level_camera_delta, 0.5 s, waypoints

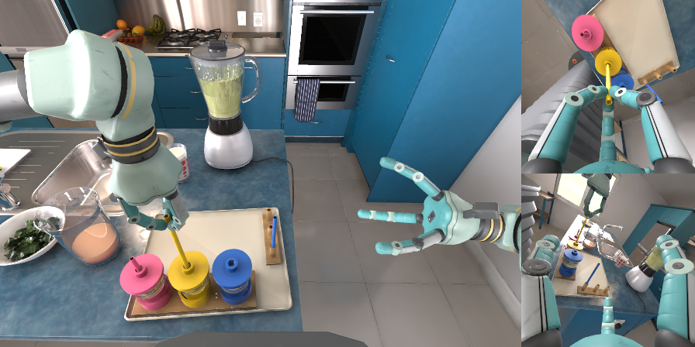R 210 351 284, -98 -1 21, 21 0 98, 142, tips 0 -82 146, 71 41 147, -71 41 146. L -156 342 250, 0 100 0, 1 0 100, 4, tips 0 10 146, 7 -4 147, -9 -5 146. Base. Head 0 43. Camera 643, 0 68 73, 100 0 0

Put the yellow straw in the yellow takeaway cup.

R500500500t500501500i500500500m500500500 L499585500500500500496t500493496i490507494m510507494 B500500500
